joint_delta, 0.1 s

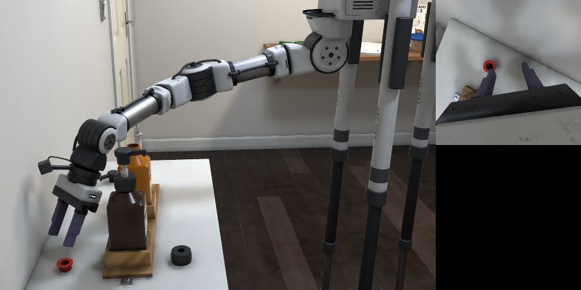R joints 0 79 -90 54 72 -56 -159, 907 380 51, 37 30 -88, 61 -79 -1, 56. Torso joints 682. Base. Camera 672 1371 619, -9 -93 -35, -99 10 0

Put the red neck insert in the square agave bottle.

R480501504478505493495500
